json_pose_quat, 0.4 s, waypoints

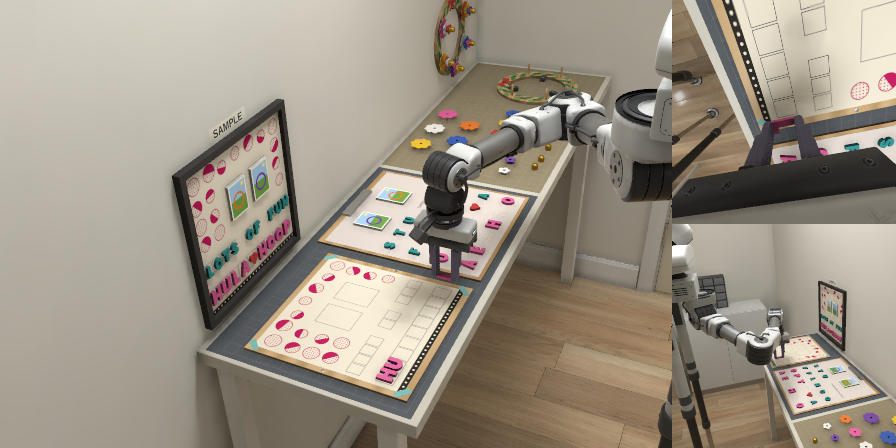R 573 36 48, 0 -1 -100, 100 1 0, 29. Base. Camera 135 1134 929, 44 -72 -54, -87 -48 -7
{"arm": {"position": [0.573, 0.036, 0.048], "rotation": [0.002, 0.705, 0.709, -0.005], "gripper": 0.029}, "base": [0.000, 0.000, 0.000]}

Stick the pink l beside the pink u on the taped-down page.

{"arm": {"position": [0.576, 0.181, 0.048], "rotation": [0.002, 0.705, 0.709, -0.002], "gripper": 0.023}}
